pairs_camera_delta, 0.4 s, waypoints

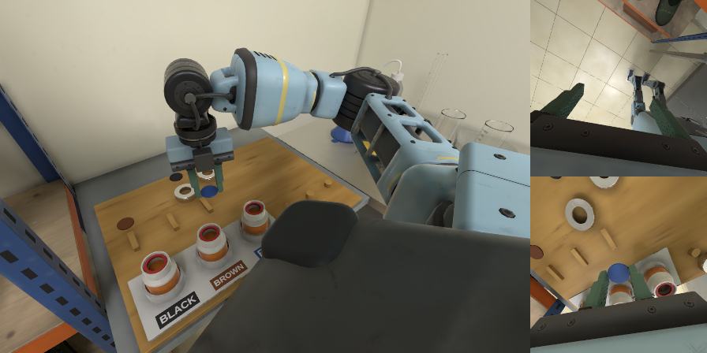R -117 23 506, 0 77 64, 94 -22 26, 35. L -330 301 -114, 0 77 64, 55 -53 64, 110. Base. Head -56 40. Camera 453, 0 -77 -64

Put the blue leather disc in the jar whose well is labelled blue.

R: position x=+82 y=+3 z=-36 rotation rx=-0.3 ry=+0.2 rz=-0.2 grip=-5 | L: position x=+0 y=+0 z=+0 | base forward=+0 left=+0 turn_left=+0.0
